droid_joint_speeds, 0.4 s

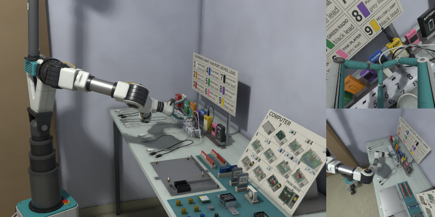R joints 82 53 -115 100 -9 -74 -82, 773 -382 91, 86 -43 -25, -38 -23 -90, 2, tips 0 -1 167, 10 6 168, -8 4 167. Torso joints 293. Base. Camera -619 -1906 796, 57 76 -31, 80 -60 1

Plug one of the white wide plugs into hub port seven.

[-0.14, 0.09, 0.02, -0.03, -0.43, 0.05, 0.42, 1.00, 0.000, 0.000, 0.000, 0.000, 0.000, 0.000, 0.000, 0.000, 0.000, 0.000, 0.000, 0.000, 0.000]
